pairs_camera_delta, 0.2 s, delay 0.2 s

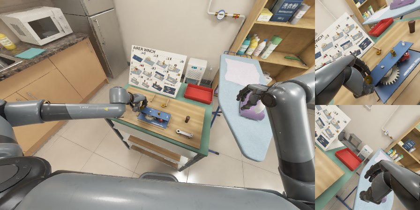R 397 -10 490, -1 61 79, 25 -77 59, 38, tips 17 19 124, 26 74 125, 6 74 125, -13 40 67. L -101 17 668, 1 61 79, -56 66 -51, 29, tips 17 -24 123, 26 -70 125, 6 -69 125, -13 -40 67. Camera 614, 0 -61 -79

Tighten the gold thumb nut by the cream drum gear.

R: position x=+1 y=+0 z=+1 grip=+1 thumb thumb_x=+0 thumb_y=+0 thumb_z=+0 index index_x=+0 index_y=+0 index_z=+0 ring ring_x=+0 ring_y=+0 ring_z=+0 | L: position x=+1 y=-2 z=+1 rotation rx=+0.4 ry=-2.4 rz=-2.6 grip=+1 thumb thumb_x=+0 thumb_y=+0 thumb_z=+0 index index_x=+0 index_y=+0 index_z=+0 middle middle_x=+0 middle_y=+1 middle_z=+0 ring ring_x=+0 ring_y=+0 ring_z=+0
